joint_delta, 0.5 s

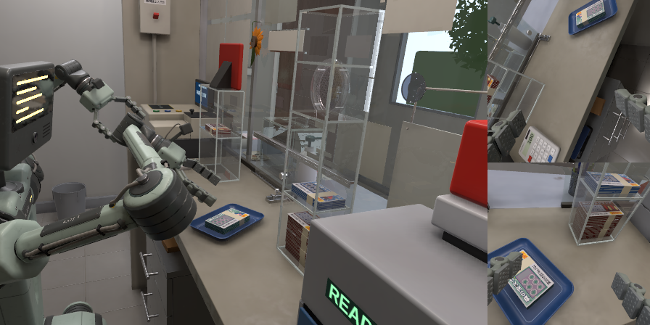R joints 118 32 -83 123 -113 115 103, 529 -125 125, 76 -33 -56, -40 -92 -1, 116. L joints 41 108 15 128 -54 75 -13, 380 258 198, 67 -33 -67, -70 -59 -41, 116. Torso joints 242. Camera 257 -877 445, 39 87 -29, 92 -39 6

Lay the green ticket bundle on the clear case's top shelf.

R591271316284638503714500 L501498499500500501499500
